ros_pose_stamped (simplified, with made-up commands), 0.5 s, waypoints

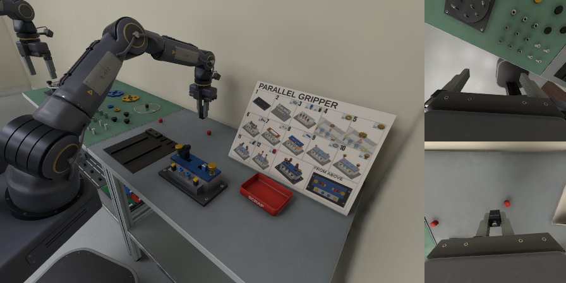R 626 -338 94, 1 0 -100, -25 -97 0, 21. L 434 297 230, 0 0 -100, 0 -100 0, 110. Base. Camera -172 -666 494, 80 28 -53, 35 -94 4
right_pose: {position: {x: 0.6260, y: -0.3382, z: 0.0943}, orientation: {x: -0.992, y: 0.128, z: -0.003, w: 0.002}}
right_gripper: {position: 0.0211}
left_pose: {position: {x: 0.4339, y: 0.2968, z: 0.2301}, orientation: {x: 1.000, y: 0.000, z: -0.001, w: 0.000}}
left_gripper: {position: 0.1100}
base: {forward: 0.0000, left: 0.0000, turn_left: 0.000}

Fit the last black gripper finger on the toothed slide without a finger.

right_pose: {position: {x: 0.5071, y: -0.3912, z: 0.1210}, orientation: {x: -0.987, y: -0.162, z: -0.001, w: 0.002}}
right_gripper: {position: 0.0000}
left_pose: {position: {x: 0.4342, y: 0.2968, z: 0.2300}, orientation: {x: 1.000, y: 0.000, z: -0.001, w: 0.000}}
base: {forward: 0.0002, left: 0.0001, turn_left: 0.000}
